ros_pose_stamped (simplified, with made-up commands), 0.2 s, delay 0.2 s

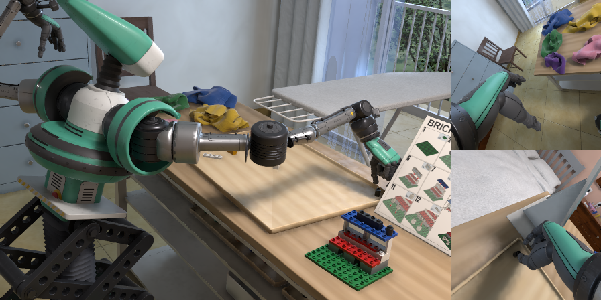R 667 -569 52, 0 1 -100, 17 -98 -1, 12, tips 15 27 124, 15 66 125, 6 43 75, -10 40 66, -21 39 59. L 196 471 289, -2 0 -100, -90 -43 2, 96, tips 15 12 123, 21 -106 124, 4 -106 125, -13 -107 122, -28 -104 102. Base. Camera -658 -1230 719, 66 65 -39, 72 -70 5
right_pose: {position: {x: 0.6667, y: -0.5689, z: 0.0524}, orientation: {x: -0.996, y: -0.087, z: -0.002, w: 0.006}}
right_gripper: {position: 0.0124}
right_thumb: {thumb_x: 0.0148, thumb_y: 0.0273, thumb_z: 0.1243}
right_index: {index_x: 0.0152, index_y: 0.0661, index_z: 0.1253}
right_middle: {middle_x: 0.0064, middle_y: 0.0434, middle_z: 0.0746}
right_ring: {ring_x: -0.0098, ring_y: 0.0403, ring_z: 0.0660}
right_little: {little_x: -0.0213, little_y: 0.0392, little_z: 0.0595}
left_pose: {position: {x: 0.1962, y: 0.4707, z: 0.2892}, orientation: {x: 0.844, y: -0.536, z: -0.009, w: 0.003}}
left_gripper: {position: 0.0960}
left_thumb: {thumb_x: 0.0151, thumb_y: 0.0120, thumb_z: 0.1231}
left_index: {index_x: 0.0211, index_y: -0.1057, index_z: 0.1242}
left_middle: {middle_x: 0.0040, middle_y: -0.1062, middle_z: 0.1253}
left_ring: {ring_x: -0.0125, ring_y: -0.1069, ring_z: 0.1216}
left_little: {little_x: -0.0281, little_y: -0.1044, little_z: 0.1022}
base: {forward: 0.0000, left: 0.0000, turn_left: 0.000}

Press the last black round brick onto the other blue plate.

right_pose: {position: {x: 0.6652, y: -0.5658, z: 0.0492}, orientation: {x: -0.997, y: -0.074, z: -0.002, w: 0.005}}
right_gripper: {position: 0.0154}
right_thumb: {thumb_x: 0.0148, thumb_y: 0.0253, thumb_z: 0.1243}
right_index: {index_x: 0.0152, index_y: 0.0680, index_z: 0.1253}
right_middle: {middle_x: 0.0063, middle_y: 0.0435, middle_z: 0.0738}
right_ring: {ring_x: -0.0099, ring_y: 0.0405, ring_z: 0.0665}
right_little: {little_x: -0.0210, little_y: 0.0393, little_z: 0.0601}
left_pose: {position: {x: 0.1962, y: 0.4707, z: 0.2891}, orientation: {x: 0.844, y: -0.536, z: -0.009, w: 0.003}}
base: {forward: 0.0001, left: 0.0001, turn_left: 0.000}
